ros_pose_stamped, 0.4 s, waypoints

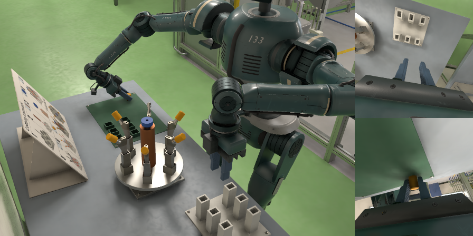R 262 -515 21, -65 26 -71, -37 -93 0, 22. L 471 299 293, 0 1 -100, 11 99 1, 31. Base. Camera 945 751 895, -50 -65 -57, -80 60 1
right_pose: {position: {x: 0.2622, y: -0.5145, z: 0.0208}, orientation: {x: -0.909, y: 0.173, z: 0.373, w: 0.071}}
right_gripper: {position: 0.0224}
left_pose: {position: {x: 0.4707, y: 0.2988, z: 0.2928}, orientation: {x: -0.056, y: -0.998, z: -0.005, w: 0.001}}
left_gripper: {position: 0.0306}
base: {forward: 0.0000, left: 0.0000, turn_left: 0.000}

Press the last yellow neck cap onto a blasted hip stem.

right_pose: {position: {x: 0.2627, y: -0.5138, z: 0.0258}, orientation: {x: -0.910, y: 0.170, z: 0.371, w: 0.068}}
right_gripper: {position: 0.0000}
left_pose: {position: {x: 0.4708, y: 0.2990, z: 0.2926}, orientation: {x: -0.056, y: -0.998, z: -0.004, w: 0.001}}
base: {forward: 0.0001, left: 0.0000, turn_left: 0.000}
